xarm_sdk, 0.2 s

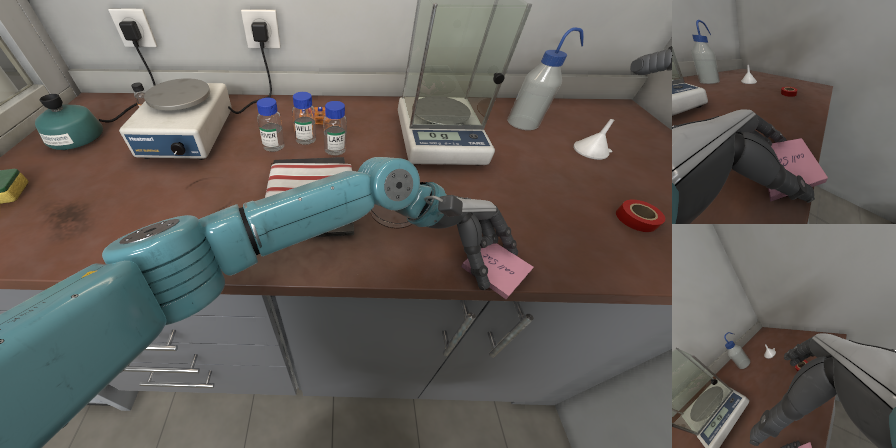R 460 -308 1196, 77 27 -58, 20 -96 -18, 96, tips 15 -12 123, 21 106 124, 4 106 125. L 456 -237 912, -53 -49 -69, -68 73 0, 50, tips 18 -3 127, 17 -91 128, 6 -44 65. Camera 168 2 1309, 67 2 -74, 3 -100 0
right.set_servo_cartesian([459.8, -308.0, 1196.0, -162.7, -52.3, -2.0])
right.set_gripper_position(850)
right.move_thumb(15.0, -12.0, 123.1)
right.move_index(21.2, 105.6, 124.3)
right.move_middle(4.0, 106.3, 125.3)
left.set_servo_cartesian([456.1, -236.8, 911.7, -179.7, -46.3, -137.3])
left.set_gripper_position(439)
left.move_thumb(18.3, -2.8, 126.9)
left.move_index(16.8, -90.6, 127.8)
left.move_middle(6.3, -44.0, 65.1)

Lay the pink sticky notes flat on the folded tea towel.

right.set_servo_cartesian([460.2, -308.1, 1196.0, -162.6, -52.3, -2.0])
left.set_servo_cartesian([454.1, -236.8, 918.7, -180.0, -46.0, -137.1])
left.set_gripper_position(301)
left.move_thumb(16.0, -11.8, 127.7)
left.move_index(16.1, -81.5, 128.7)
left.move_middle(6.3, -44.0, 63.0)
